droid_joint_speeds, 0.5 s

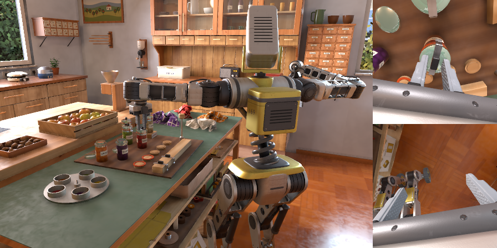R joints 9 87 11 128 -80 107 -140, 295 -360 228, 0 0 -100, 0 -100 0, 110. L joints 96 72 -102 88 92 -83 40, 443 440 125, 0 0 -100, 42 -91 0, 26. Torso joints 404. Base. Camera -998 619 555, 92 -27 -28, -28 -96 1

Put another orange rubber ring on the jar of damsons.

[0.00, 0.00, 0.00, 0.00, 0.00, 0.00, 0.00, 0.00, 0.09, 0.27, 0.09, 0.35, -0.03, -0.17, 0.01, 0.34, 0.000, 0.000, 0.000, 0.000]
